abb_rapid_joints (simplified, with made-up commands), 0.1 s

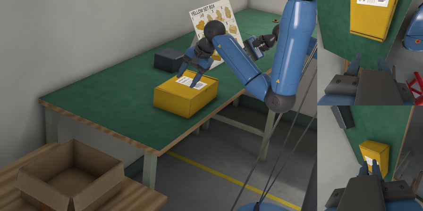R joints -2 -36 138 15 -55 83, 378 -157 176, 72 24 -65, -67 1 -74, 15. L joints -10 -8 132 -4 -102 -82, 429 170 182, 38 0 -93, -93 1 -38, 52. Torso joints 741. Base. Camera -252 1582 870, 43 -78 -46, -85 -52 8
T_ROB_R: MoveAbsJ [-2.3,-35.7,138.1,14.8,-54.7,83.4], v10, fine, tool0;
T_ROB_R: g_MoveTo 15.3;
T_ROB_L: MoveAbsJ [-9.8,-8.1,132.3,-3.7,-102.4,-82.0], v10, fine, tool0;
T_ROB_L: g_MoveTo 52.1;
Set_torso [741.3];
Set_base [0.0,0.0,0.0];

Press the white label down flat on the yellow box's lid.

Stop;
